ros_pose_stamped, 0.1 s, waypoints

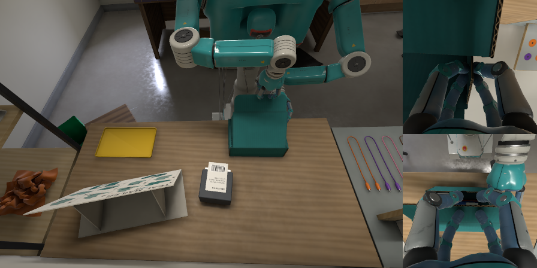R 385 -7 226, -22 0 -98, 70 69 -15, 29, tips 0 -22 123, 22 0 123, 0 21 122, -21 0 123. L 447 76 114, 98 2 -20, -16 65 -74, 9, tips 0 11 122, 10 0 123, 0 -11 122, -10 0 123. Base. Camera 919 -212 810, -52 -6 -85, 0 100 -7
right_pose: {position: {x: 0.3853, y: -0.0074, z: 0.2263}, orientation: {x: -0.389, y: -0.915, z: 0.041, w: 0.101}}
right_gripper: {position: 0.0292}
right_thumb: {thumb_x: 0.0000, thumb_y: -0.0217, thumb_z: 0.1232}
right_index: {index_x: 0.0217, index_y: 0.0000, index_z: 0.1232}
right_middle: {middle_x: 0.0000, middle_y: 0.0209, middle_z: 0.1224}
right_ring: {ring_x: -0.0215, ring_y: 0.0000, ring_z: 0.1231}
left_pose: {position: {x: 0.4465, y: 0.0763, z: 0.1139}, orientation: {x: -0.330, y: 0.700, z: -0.259, w: 0.578}}
left_gripper: {position: 0.0087}
left_thumb: {thumb_x: 0.0000, thumb_y: 0.0114, thumb_z: 0.1223}
left_index: {index_x: 0.0097, index_y: 0.0000, index_z: 0.1228}
left_middle: {middle_x: 0.0000, middle_y: -0.0107, middle_z: 0.1217}
left_ring: {ring_x: -0.0100, ring_y: 0.0000, ring_z: 0.1226}
base: {forward: 0.0000, left: 0.0000, turn_left: 0.000}

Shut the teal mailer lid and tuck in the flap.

right_pose: {position: {x: 0.3857, y: -0.0073, z: 0.2264}, orientation: {x: -0.389, y: -0.915, z: 0.041, w: 0.101}}
right_gripper: {position: 0.0303}
right_thumb: {thumb_x: 0.0000, thumb_y: -0.0225, thumb_z: 0.1231}
right_index: {index_x: 0.0227, index_y: 0.0000, index_z: 0.1230}
right_middle: {middle_x: 0.0000, middle_y: 0.0220, middle_z: 0.1235}
right_ring: {ring_x: -0.0213, ring_y: 0.0000, ring_z: 0.1234}
left_pose: {position: {x: 0.4467, y: 0.0757, z: 0.1134}, orientation: {x: -0.333, y: 0.703, z: -0.256, w: 0.574}}
left_gripper: {position: 0.0378}
left_thumb: {thumb_x: 0.0000, thumb_y: 0.0267, thumb_z: 0.1224}
left_index: {index_x: 0.0233, index_y: 0.0000, index_z: 0.1228}
left_middle: {middle_x: 0.0000, middle_y: -0.0247, middle_z: 0.1227}
left_ring: {ring_x: -0.0245, ring_y: 0.0000, ring_z: 0.1226}
base: {forward: -0.0001, left: 0.0000, turn_left: 0.001}
